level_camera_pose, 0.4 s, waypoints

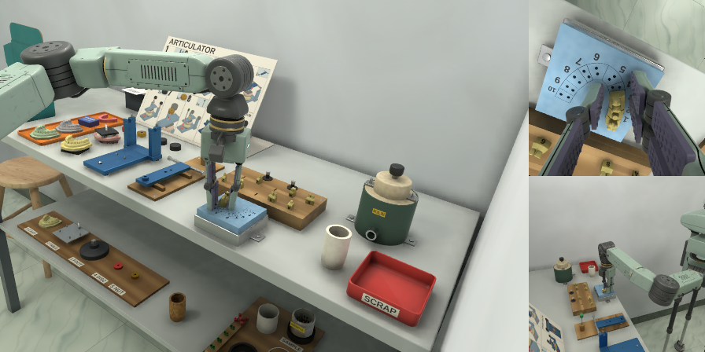R -42 402 710, 1 100 -2, -99 1 14, 26. Base. Camera 461, 5 43 90, 99 -10 0
R489601427501600498401501514026 B500500500

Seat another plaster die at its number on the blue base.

R489594430501600499400501503027
